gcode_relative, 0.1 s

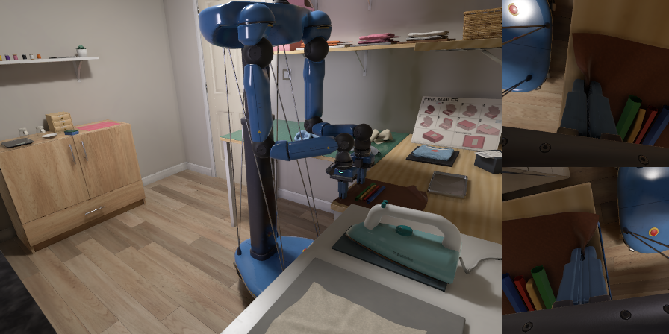R 376 -68 813, 4 0 -100, -100 0 -4, 3. L 379 110 813, 3 0 -100, 100 1 3, 7. Base. Camera 831 -1128 1380, -63 69 -36, 76 65 -6

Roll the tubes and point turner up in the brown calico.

T1 G91 G1 X0.0 Y0.0 Z0.0 A0.0 B0.0 C0.0 S7.6
T2 G91 G1 X0.0 Y0.0 Z0.0 A0.0 B0.0 C0.0 S7.4
